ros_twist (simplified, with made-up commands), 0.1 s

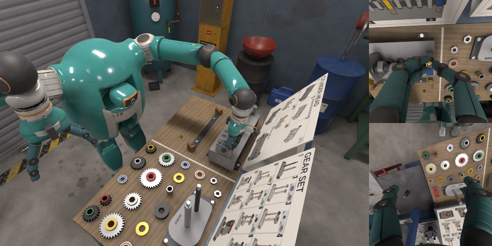R 418 -319 1205, 0 1 -100, 0 100 1, 126, tips 0 -75 146, 12 74 147, -12 74 147. L 609 185 978, -1 0 -100, 12 -99 0, 1, tips 0 11 145, 12 -8 146, -12 -7 147. Base. Camera 845 -343 1629, -49 52 -70, 72 69 1

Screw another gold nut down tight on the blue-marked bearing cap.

right_twist: {linear: {x: 0.000, y: 0.000, z: 0.000}, angular: {x: 0.00, y: 0.00, z: 0.00}}
right_gripper: {position: 0.126}
right_thumb: {thumb_x: 0.000, thumb_y: 0.000, thumb_z: 0.000}
right_index: {index_x: 0.000, index_y: 0.000, index_z: 0.000}
right_middle: {middle_x: 0.000, middle_y: 0.000, middle_z: 0.000}
left_twist: {linear: {x: -0.006, y: 0.000, z: 0.001}, angular: {x: -0.02, y: -0.09, z: -2.28}}
left_gripper: {position: 0.000}
left_thumb: {thumb_x: 0.000, thumb_y: 0.000, thumb_z: 0.000}
left_index: {index_x: 0.000, index_y: 0.000, index_z: 0.000}
left_middle: {middle_x: 0.000, middle_y: 0.000, middle_z: 0.000}
cmd_vel: {linear: {x: 0.000, y: 0.000}, angular: {z: 0.00}}
